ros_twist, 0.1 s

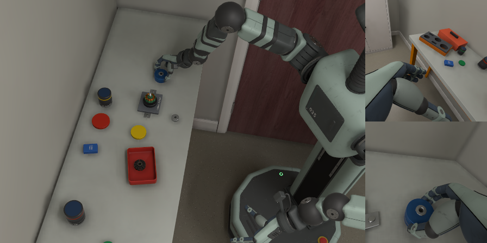R 443 -519 881, 46 7 -89, 14 -99 -1, 46, tips 13 9 104, 20 67 105, 5 67 105, -8 34 53. L 504 191 1056, 40 -74 -54, -70 -63 34, 81, tips 13 10 103, 18 -89 104, 3 -89 105, -11 -90 102. Base. Camera 897 516 2233, -27 -49 -83, -91 41 6

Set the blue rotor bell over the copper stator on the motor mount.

right_twist: {linear: {x: 0.000, y: 0.000, z: 0.000}, angular: {x: 0.00, y: 0.00, z: 0.00}}
right_gripper: {position: 0.031}
right_thumb: {thumb_x: 0.000, thumb_y: 0.000, thumb_z: 0.000}
right_index: {index_x: 0.000, index_y: 0.000, index_z: 0.000}
right_middle: {middle_x: 0.000, middle_y: 0.000, middle_z: 0.000}
right_ring: {ring_x: 0.000, ring_y: 0.000, ring_z: 0.000}
left_twist: {linear: {x: 0.000, y: 0.000, z: 0.000}, angular: {x: 0.00, y: 0.00, z: 0.00}}
left_gripper: {position: 0.081}
left_thumb: {thumb_x: 0.000, thumb_y: 0.000, thumb_z: 0.000}
left_index: {index_x: 0.000, index_y: 0.000, index_z: 0.000}
left_middle: {middle_x: 0.000, middle_y: 0.000, middle_z: 0.000}
left_ring: {ring_x: 0.000, ring_y: 0.000, ring_z: 0.000}
cmd_vel: {linear: {x: 0.000, y: 0.000}, angular: {z: 0.00}}
